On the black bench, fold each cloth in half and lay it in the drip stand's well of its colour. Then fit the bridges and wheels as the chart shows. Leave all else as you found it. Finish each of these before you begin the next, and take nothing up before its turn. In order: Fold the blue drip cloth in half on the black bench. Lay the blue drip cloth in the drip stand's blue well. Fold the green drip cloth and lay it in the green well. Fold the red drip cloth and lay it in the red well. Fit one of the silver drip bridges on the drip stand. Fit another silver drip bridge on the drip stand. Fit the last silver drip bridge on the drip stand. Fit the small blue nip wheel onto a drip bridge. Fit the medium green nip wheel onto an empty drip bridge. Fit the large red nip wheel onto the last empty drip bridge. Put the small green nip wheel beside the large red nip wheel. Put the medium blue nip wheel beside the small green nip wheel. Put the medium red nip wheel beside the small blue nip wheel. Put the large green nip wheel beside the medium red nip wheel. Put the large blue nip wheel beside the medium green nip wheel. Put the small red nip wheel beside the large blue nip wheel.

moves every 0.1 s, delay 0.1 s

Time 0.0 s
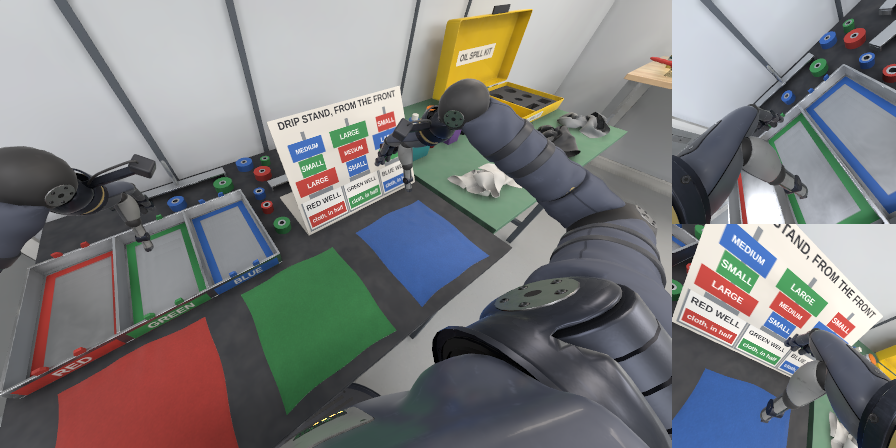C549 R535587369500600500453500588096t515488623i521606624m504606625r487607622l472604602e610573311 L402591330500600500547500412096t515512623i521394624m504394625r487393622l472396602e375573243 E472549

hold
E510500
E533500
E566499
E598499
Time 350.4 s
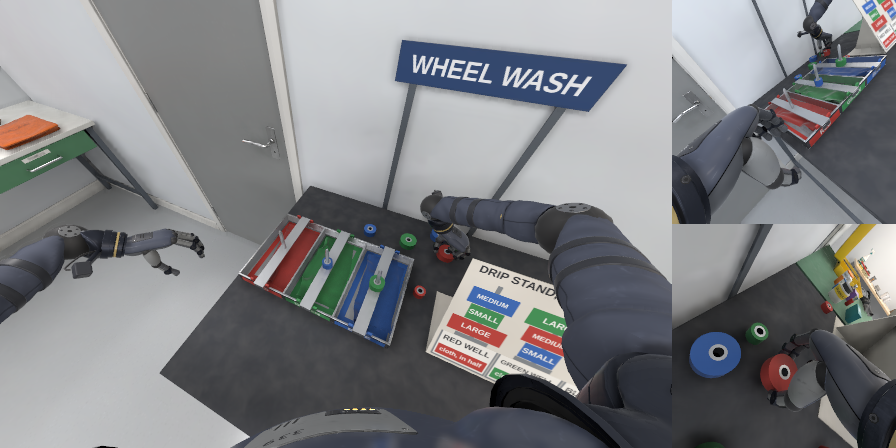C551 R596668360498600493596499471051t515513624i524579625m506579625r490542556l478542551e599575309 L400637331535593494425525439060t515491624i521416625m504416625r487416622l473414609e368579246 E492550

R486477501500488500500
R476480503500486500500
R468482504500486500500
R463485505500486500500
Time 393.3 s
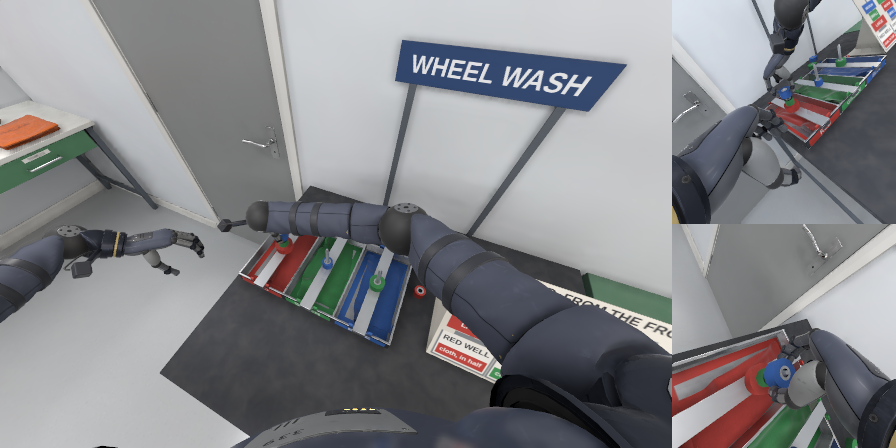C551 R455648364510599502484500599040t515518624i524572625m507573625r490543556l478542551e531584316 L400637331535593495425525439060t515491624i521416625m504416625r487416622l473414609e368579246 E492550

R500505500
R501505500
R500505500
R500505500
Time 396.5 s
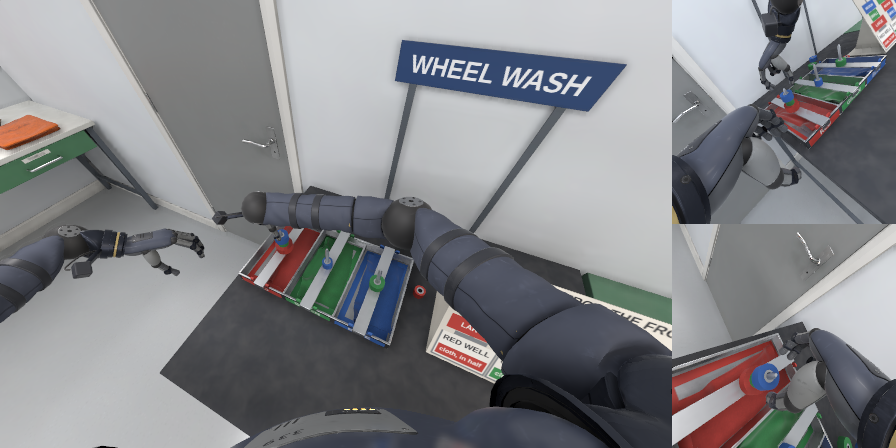C551 R456639364510599502485500599062t515508624i524585625m506585625r490540566l478539559e533580318 L400637331535593495425525439060t515491624i521416625m504416625r487416622l473414609e368579246 E492550

R515491509500504500500e511493505
R519493510500504501500e515494506
R521495510500504501500
R519496509500503500500
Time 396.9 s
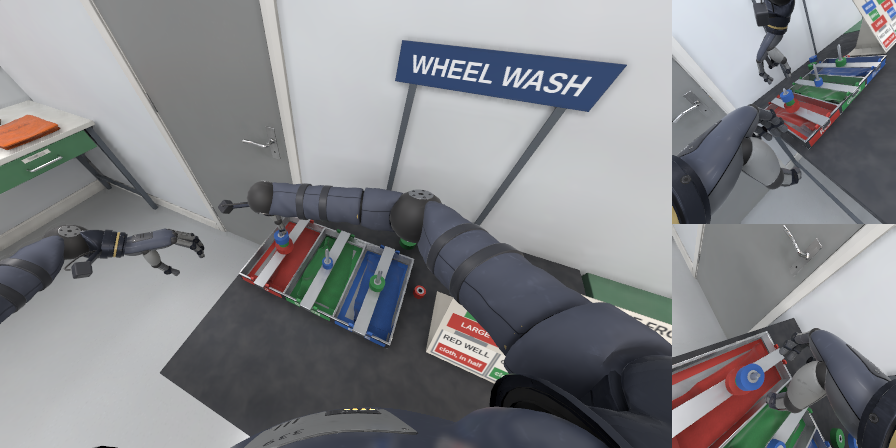C551 R463635368509600501491500600062t515508624i524585625m506585625r490540566l478539559e539578321 L400637331535593495425525439060t515491624i521416625m504416625r487416622l473414609e368579246 E492550

R514498508500502500500
R508499505
R504500502499501500500
R501500500
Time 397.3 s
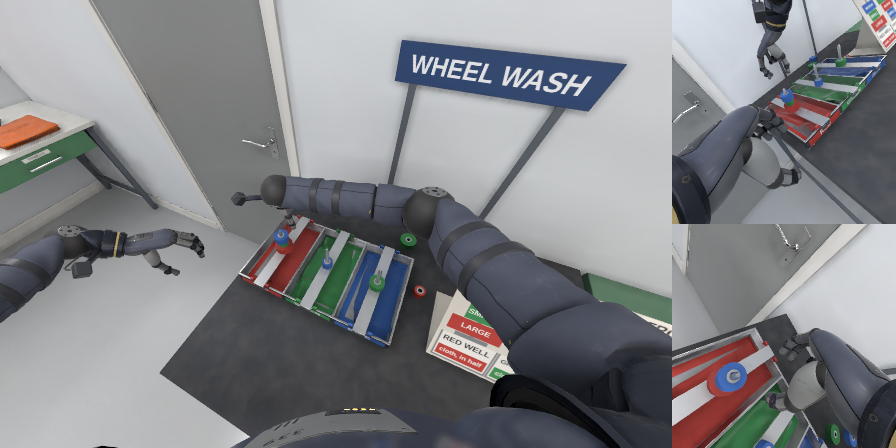C551 R468634371509600500494500600062t515508624i524585625m506585625r490540566l478539559e542578321 L400637331535593494425525439060t515491624i521416625m504416625r487416622l473414609e368579246 E492550

R500500500500500500500
hold
R501500500
R506502502500502500500
R515505506499504500500e508499502
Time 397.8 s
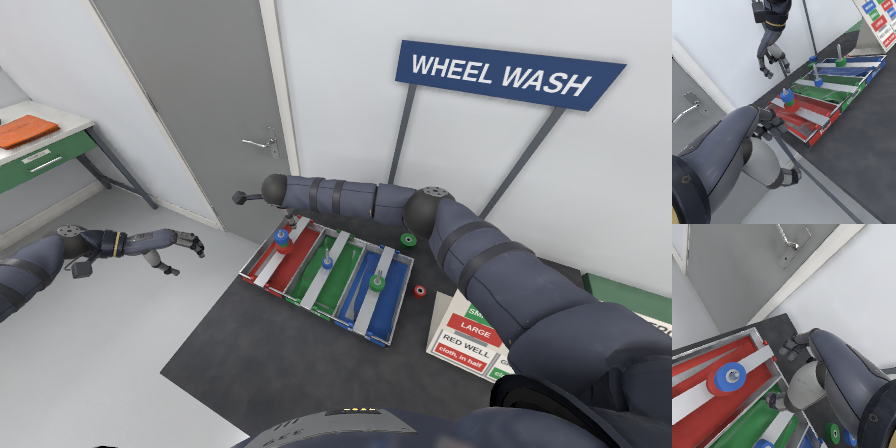C551 R468634371509600500495501600062t515508624i524585625m506585625r490540566l478539559e543578321 L400637331535593495425525439060t515491624i521416625m504416625r487416622l473414609e368579246 E492550

R526508510499506500500e515498503
R537511513498509499500e520497503
R549514515497513499500e526499502
R560516517497516500500e534499501
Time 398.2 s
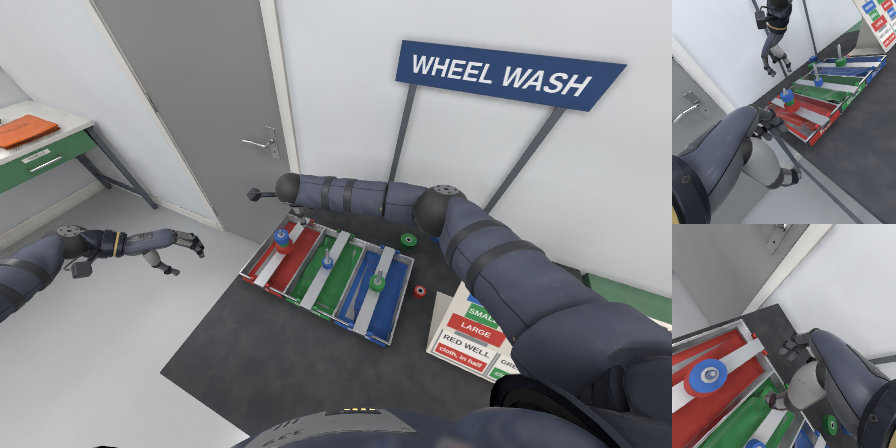C551 R481638376510599496506503600062t515508624i524585625m506585625r490540566l478539559e552577322 L400637331535593495425525439060t515491624i521416625m504416625r487416622l473414609e368579246 E492550

R571518516497518499500e539498500
R581519514497520499500e543496498
R589518511497522499500e547495495
R597518506496524499500e550494491
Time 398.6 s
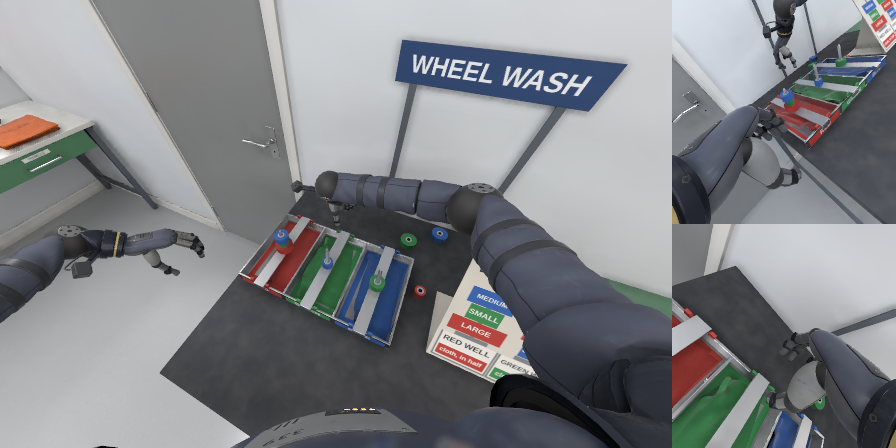C551 R514647382508599489535507594062t515508624i524585625m506585625r490540566l478539559e571576321 L400637331536593495425525439060t515491624i521416625m504416625r487416622l473414609e368579246 E492550

R603517499496527499500e552493487
R606514491497529499500e552493483
R607512483498529499500e553491478
R608511474498530498500e551489474
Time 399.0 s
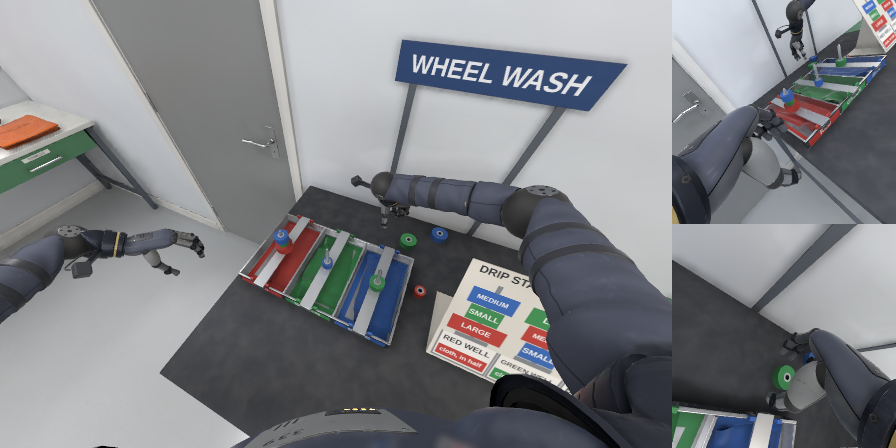C551 R559653380503598482569511571062t515508624i524585625m506585625r490540566l478539559e594572313 L400637331536593494425525439060t515491624i521416625m504416625r487416622l473414609e368579246 E492550

R605508466498530498500e548488471
R599506460498530498500e544488468
R593504454499530498500e541488465
R585502449499529498500e537488464
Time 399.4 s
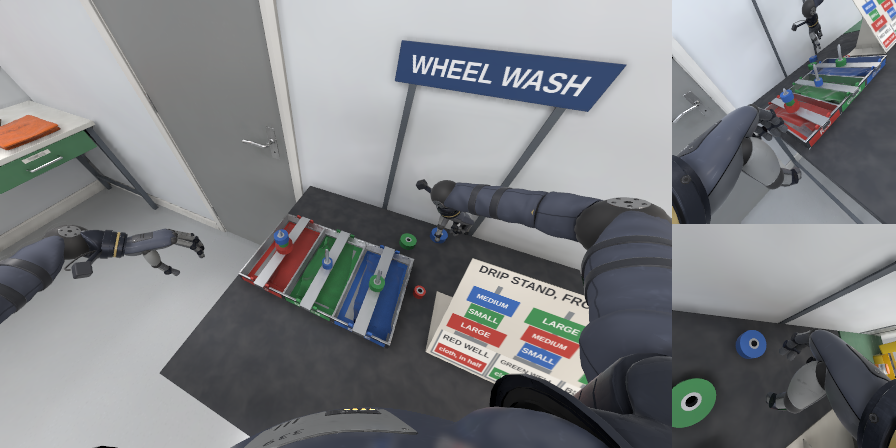C551 R603657364496598480594510533062t515508624i524585625m506585625r490540566l478539559e614567299 L400637331535593495425525439060t515491624i521416625m504416625r487416622l473414609e368579246 E492550

R576500447500528498500e532488464
R566499447500526498500e527490465
R556498448500523498500e523490466
R547498452500520498500e518490470
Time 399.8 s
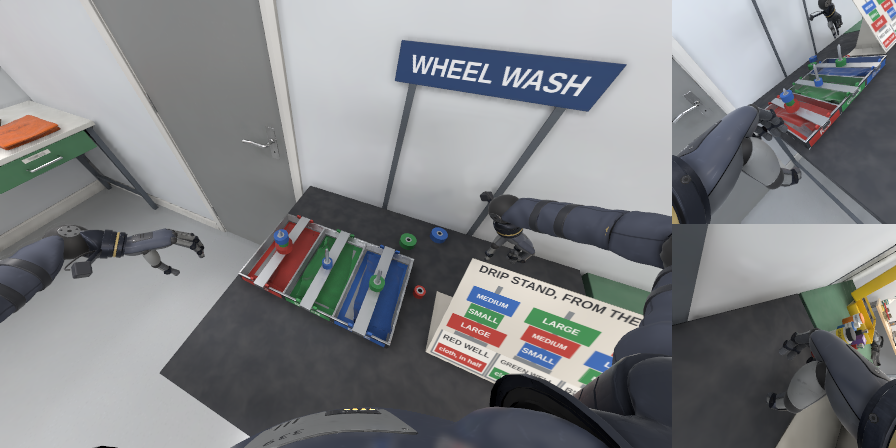C551 R635657341491598483599508492062t515508624i524585625m506585625r490540566l478539559e627562283 L400637331535593495425525439060t515491624i521416625m504416625r487416622l473414609e368579246 E492550

R538498457500518499500
R529498464499515499500
R521498472499511499500
R513498482500507499500
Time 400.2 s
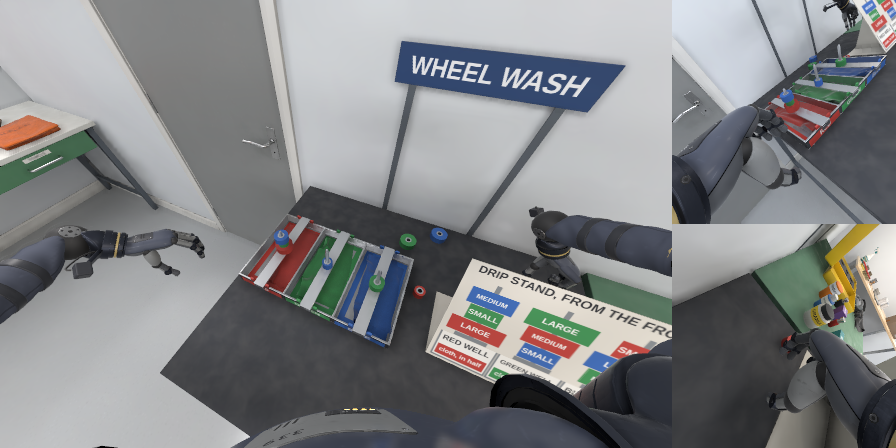C551 R651657324489598485594506467062t515508624i524585625m506585625r490540566l478539559e632560273 L400638331535593495425525439060t515491624i521416625m504416625r487416622l473414609e368580246 E492550

R506499490500504499500
R502500497
hold
hold
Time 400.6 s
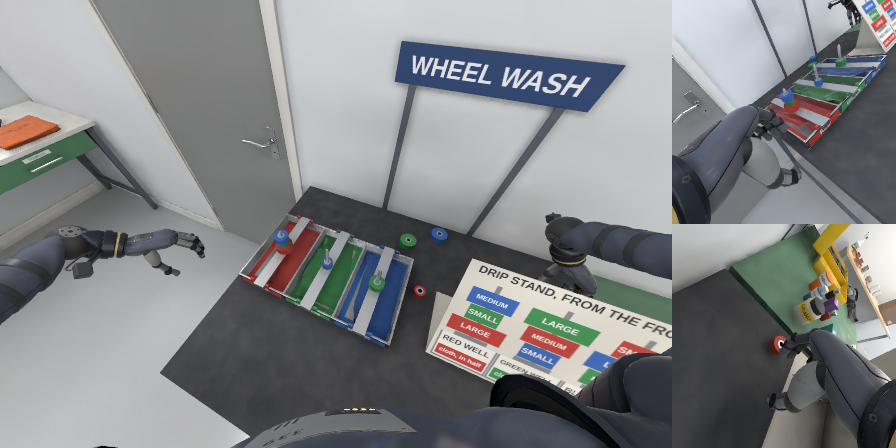C551 R653656320489598486592505462062t515508624i524585625m506585625r490540566l478539559e632559271 L400638331535593495425525439060t515491624i521416625m504416625r487416622l473414609e368579246 E492550

R500500500
R501500499500501500500
R505502496500503500500
R510504493500506500500
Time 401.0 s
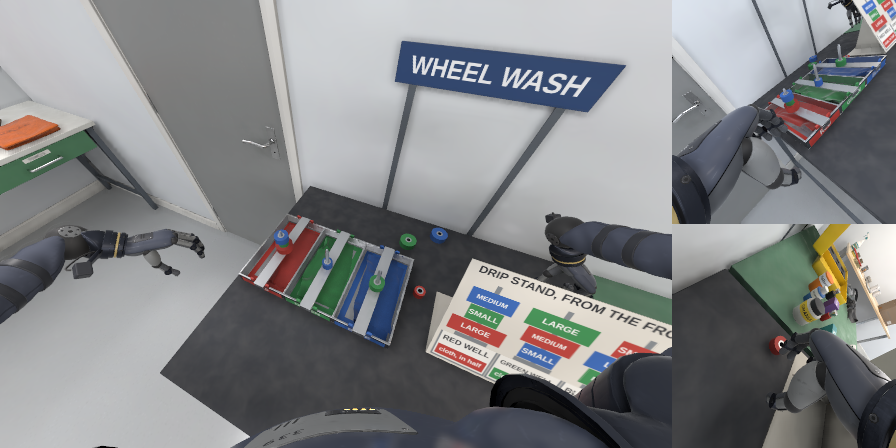C551 R654656320489598486592505461062t515508624i524585625m506585625r490540566l478539559e632559271 L400638331535593495425525439060t515491624i521416625m504416625r487416622l473414609e368579246 E492550

R515506490500509500500
R518508488500511500500
R520508487500513500500
R520508487500513500500
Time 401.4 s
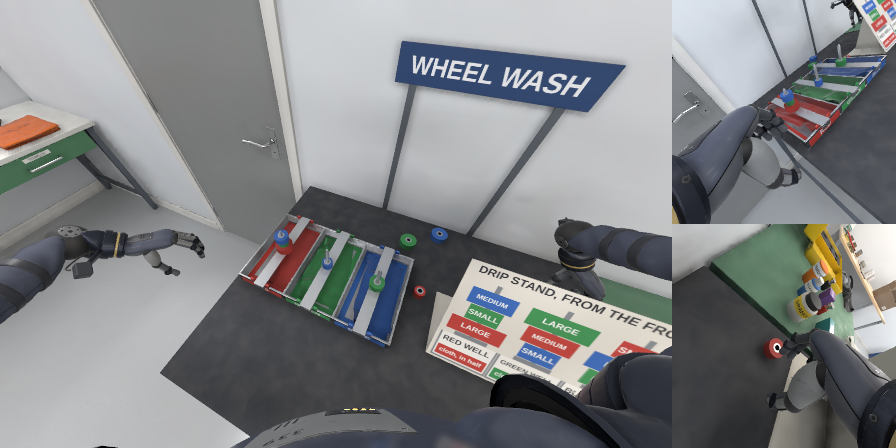C551 R661659315487598488585505448062t515508624i524585625m506585625r490540566l478539559e632561272 L400638331535593495425525439060t515491624i521416625m504416625r487416622l473414609e368579246 E492550

R520508487500512500500
R519508487500512500500
R517507488500511500500
R514506491500509500500
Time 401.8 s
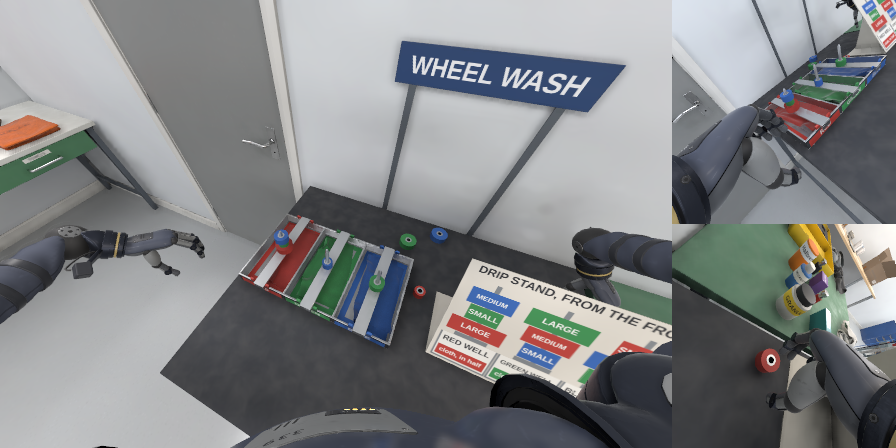C551 R669663309484598491574505433062t515508624i524585625m506585625r490540566l478539559e631564274 L400638331535593495425525439060t515491624i521416625m504416625r487416622l473414609e368579246 E492550

R510504493500506500500
R507502495500504500500
hold
R501500499
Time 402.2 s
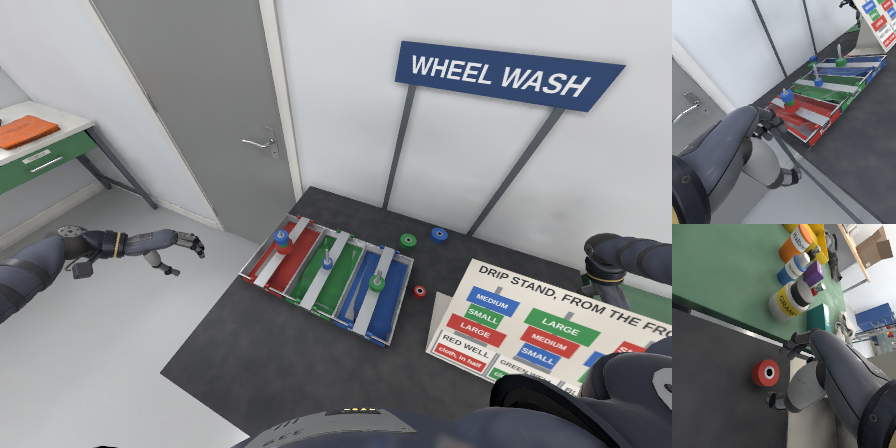C551 R673665307483598492568506427062t515508624i524585625m506585625r490540566l478539559e630566275 L400638331535593495425525439060t515491624i521416625m504416625r487416622l473414609e368579246 E492550

hold
hold
R500501500
R500502500
R499504500
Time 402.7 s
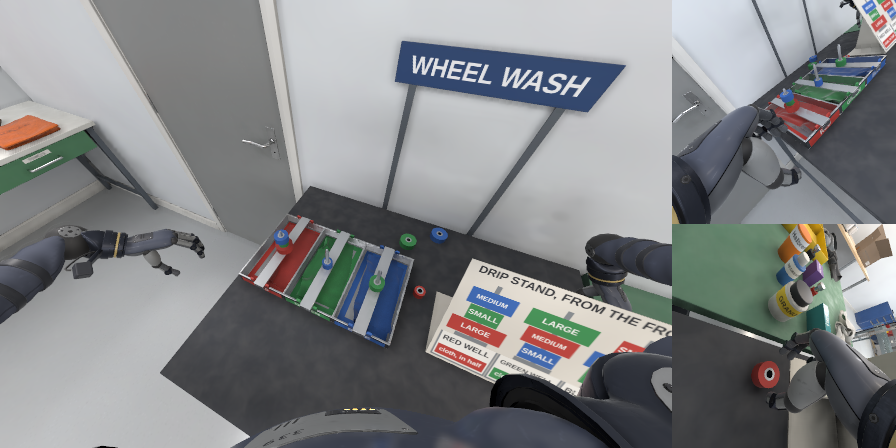C551 R673665307483598492568505427062t515508624i524585625m506585625r490540566l478539559e630566275 L400638331535593495425525439060t515491624i521416625m504416625r487416622l473414609e368579246 E492550

R499505500
R500505500
R500505500
R500506500500501499500
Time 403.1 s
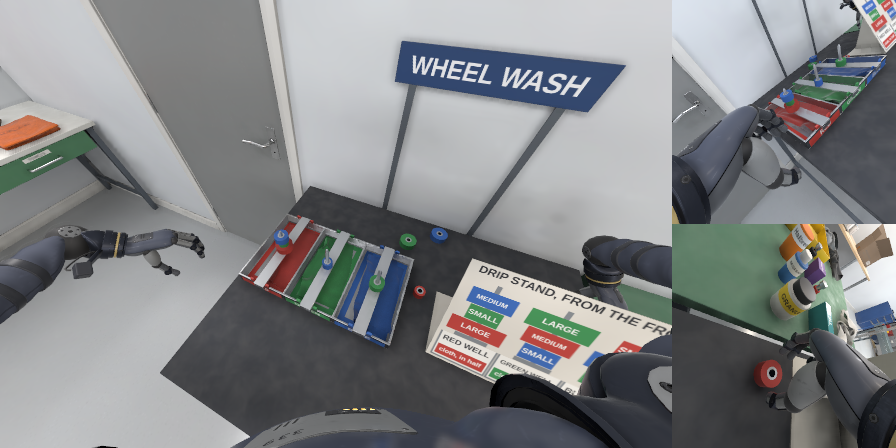C551 R673667307483598492568506427062t515508624i524585625m506585625r490540566l478539559e629567277 L400638331535593495425525439060t515491624i521416625m504416625r487416622l473414609e368579246 E492550

R500506500
R500505500
R500505499
R500506499
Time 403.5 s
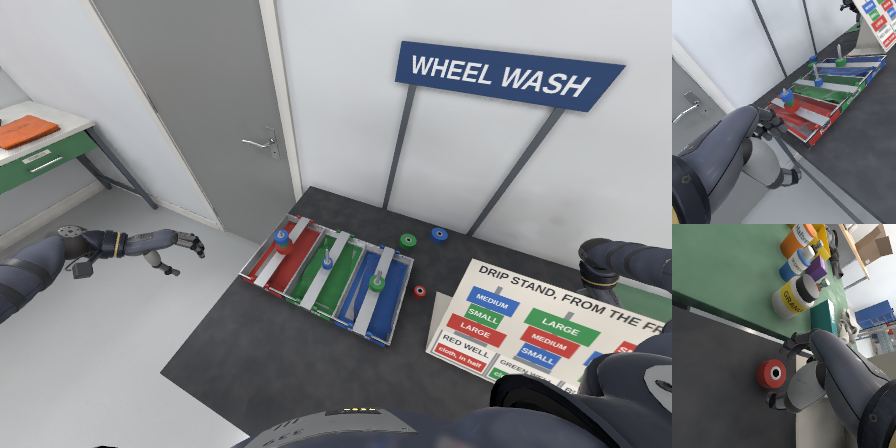C551 R673670307484598492567505426062t515508624i524585625m506585625r490540566l478539559e628569278 L400638331535593494425525439060t515491624i521416625m504416625r487416622l473414609e368579246 E492550

R500506500
R500505501
R500505500
R500505500e497502506
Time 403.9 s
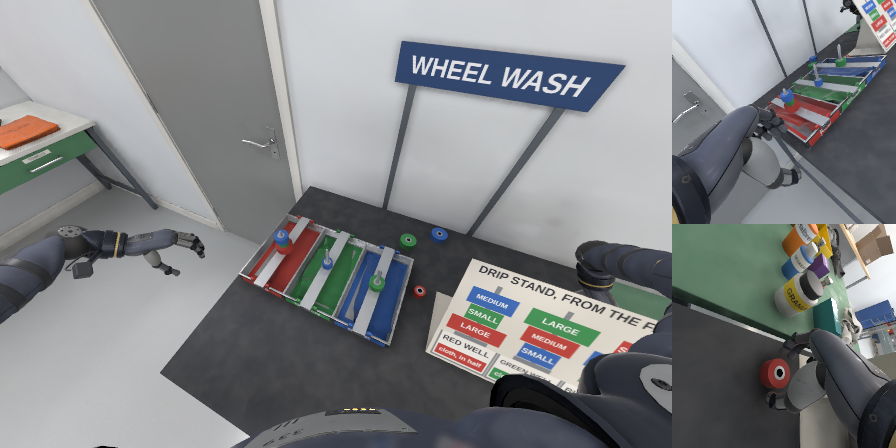C551 R673672307484598492567505426062t515508624i524585625m506585625r490540566l478539559e627571279 L400638331535593495425525439060t515491624i521416625m504416625r487416622l473414609e368579246 E492550

R500505500
R500505500
R500504499
R500502500
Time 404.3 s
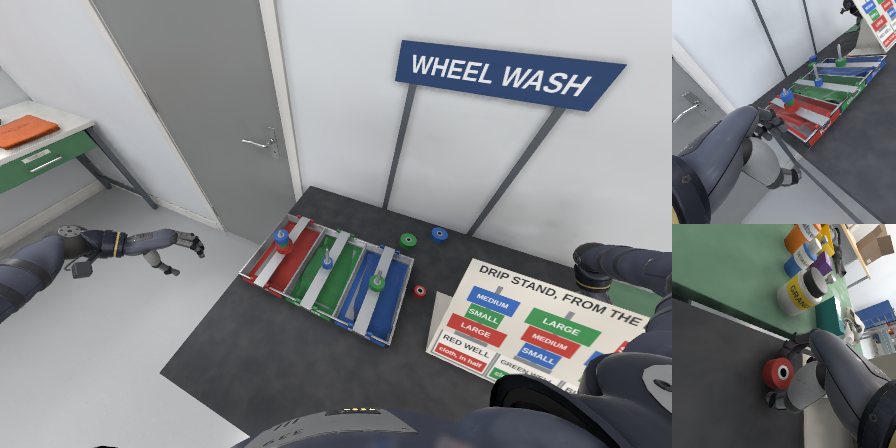C551 R673674307484598492567505426062t515508624i524585625m506585625r490540566l478539559e626572281 L400637331535593494425525439060t515491624i521416625m504416625r487416622l473414609e368579246 E492550

R500501500
hold
hold
Rt500506500i500495500m500495500
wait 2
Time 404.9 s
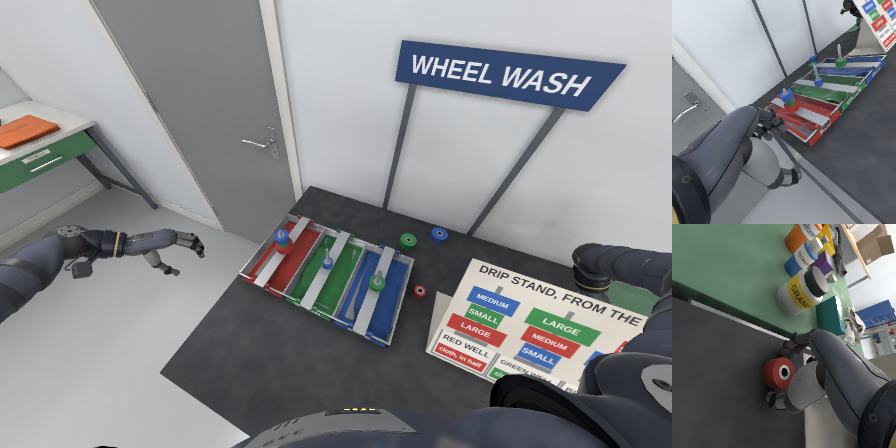C551 R673674307484598492567505426057t515511624i524583625m506583625r490540566l478539559e626573281 L400637331535593495425525439060t515491624i521416625m504416625r487416622l473414609e368579246 E492550

Rt500504500i500495500m500496500
Rt500504500i500495500m500496500
Rt500504500i500495500m500496500
Rt500504500i500495500m500496500
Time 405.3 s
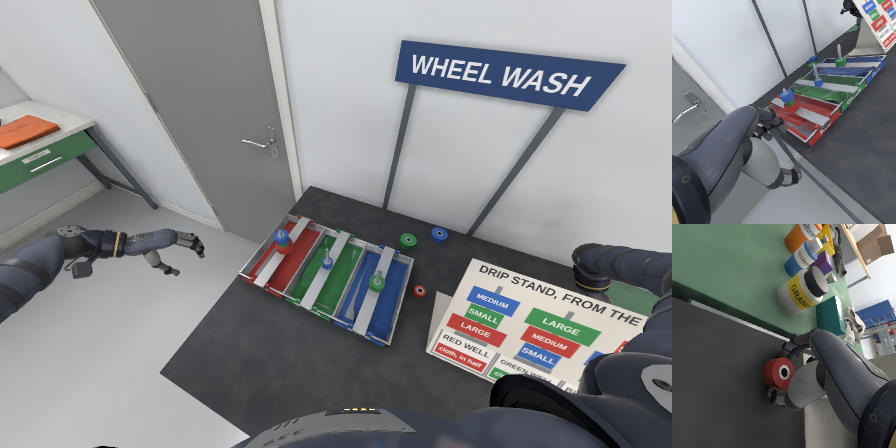C551 R673674307484598492567505426046t515516624i524578625m506577625r490540566l478539559e626573281 L400637331535593495425525439060t515491624i521416625m504416625r487416622l473414609e368579246 E492550

Rt500504500i500495500m500496500
Rt500499500i500495500m500496500
Ri499500500m500496500
Rt500501500i499499500m501500500
